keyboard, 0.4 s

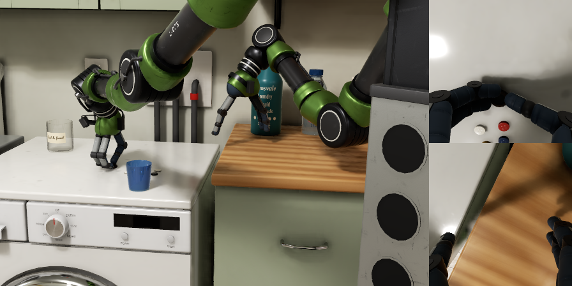R 75 305 1484, -2 100 6, 90 0 44, 126, tips 0 -75 146, 12 74 147, -12 74 147. L -265 403 1432, 0 100 0, 40 0 92, 10, tips 0 14 128, 12 -8 127, -12 -19 132. Camera 406, 0 23 97, 100 -1 0

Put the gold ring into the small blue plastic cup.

L> d2 r25 s3 i1 e1 j1 x10 middle 0 2 0
